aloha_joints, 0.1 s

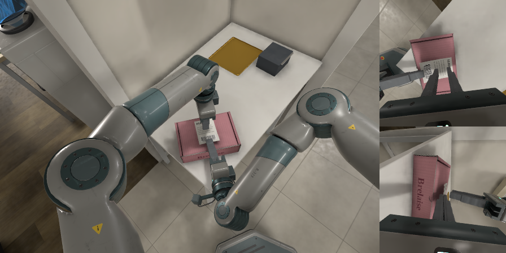R joints 80 4 -117 114 13 -115 35, 621 4 900, 92 -18 -34, 33 -6 94, 0. L joints 99 6 -111 69 -75 75 -42, 697 -10 919, 1 0 -100, 98 -20 1, 28. Torso joints 692. Base. Camera 370 113 1539, 47 -9 -88, -37 -92 -10
[1.723, 0.109, -1.933, 1.210, -1.309, 1.303, -0.728, 0.22, 1.397, 0.072, -2.043, 1.997, 0.225, -2.009, 0.610, 0.00, 0.692, 0.000, 0.000, 0.000]

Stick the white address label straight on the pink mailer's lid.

[1.715, 0.108, -1.936, 1.207, -1.315, 1.296, -0.729, 0.22, 1.397, 0.072, -2.043, 1.997, 0.226, -2.008, 0.610, 0.00, 0.692, 0.000, 0.000, 0.000]
